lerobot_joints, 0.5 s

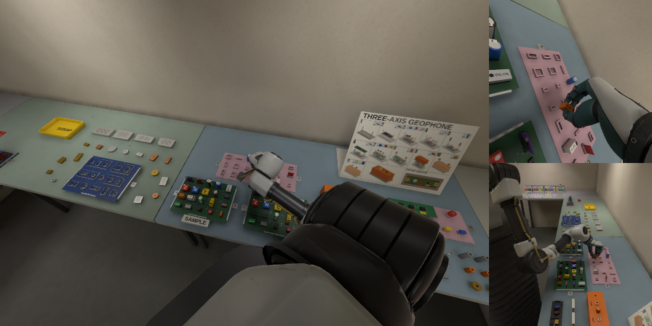R joints -15 28 109 -1 -62 32, 373 -418 64, -2 -18 -98, 94 -33 4, 9, tips 15 35 124, 23 59 125, 6 58 125, -10 41 57, -22 41 52. Torso joints 445. Base. Head -41 52. Camera 47 -54 737, 47 -41 -78, -66 -75 0
{"j1.pos": -14.8, "j2.pos": 28.3, "j3.pos": 108.6, "j4.pos": -1.4, "j5.pos": -62.0, "j6.pos": 31.5, "grip.pos": 9, "thumb_x.pos": 15.2, "thumb_y.pos": 34.8, "thumb_z.pos": 124.1, "index_x.pos": 23.4, "index_y.pos": 58.8, "index_z.pos": 125.1, "middle_x.pos": 5.7, "middle_y.pos": 58.0, "middle_z.pos": 125.1, "ring_x.pos": -10.0, "ring_y.pos": 41.1, "ring_z.pos": 57.2, "little_x.pos": -21.6, "little_y.pos": 41.0, "little_z.pos": 52.0, "t1.pos": 444.7, "forward.pos": 0.0, "left.pos": 0.0, "turn_left.pos": 0.0, "pan.pos": -41.3, "tilt.pos": 51.5}

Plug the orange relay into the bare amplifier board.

{"j1.pos": -20.3, "j2.pos": 48.9, "j3.pos": 113.3, "j4.pos": 48.4, "j5.pos": -45.6, "j6.pos": -21.3, "grip.pos": 0, "thumb_x.pos": 15.6, "thumb_y.pos": 45.6, "thumb_z.pos": 120.9, "index_x.pos": 22.6, "index_y.pos": 53.5, "index_z.pos": 123.4, "middle_x.pos": 6.0, "middle_y.pos": 53.2, "middle_z.pos": 123.0, "ring_x.pos": -10.2, "ring_y.pos": 42.3, "ring_z.pos": 56.1, "little_x.pos": -21.7, "little_y.pos": 42.2, "little_z.pos": 50.9, "t1.pos": 444.7, "forward.pos": -0.1, "left.pos": -0.1, "turn_left.pos": 0.0, "pan.pos": -41.2, "tilt.pos": 51.5}
